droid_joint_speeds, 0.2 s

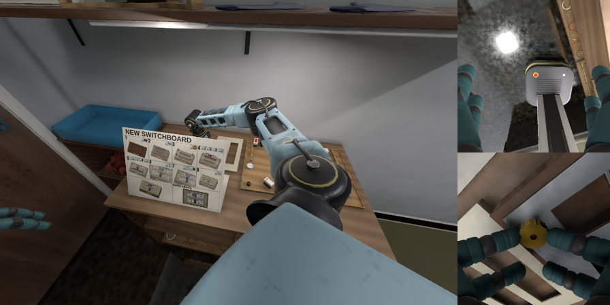R joints 79 55 -101 65 -92 70 -154, 527 -446 41, -2 -9 -100, 97 -24 0, 20, tips 18 -18 108, 19 18 108, -19 16 107, -19 -15 107. L joints 118 30 -115 85 -65 83 -42, 523 142 271, 0 0 -100, 0 -100 0, 112, tips 19 66 131, 19 -66 131, -19 -66 131, -19 66 131. Torso joints 704. Base. Head -54 46. Camera 102 -67 625, 40 -57 -72, -81 -58 0

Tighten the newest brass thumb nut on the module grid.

[0.02, -0.01, -0.04, -0.01, 0.15, 0.12, 1.95, 0.97, 0.000, 0.005, -0.002, 0.000, -0.005, -0.003, 0.000, -0.006, -0.003, 0.000, 0.007, -0.003, 0.00, 0.00, 0.00, 0.01, 0.00, 0.00, 0.00, 0.00, 0.000, 0.000, 0.000, 0.000, 0.000, 0.000, 0.000, 0.000, 0.000, 0.000, 0.000, 0.000, 0.001, 0.000, 0.000, 0.00, 0.00, 0.00]
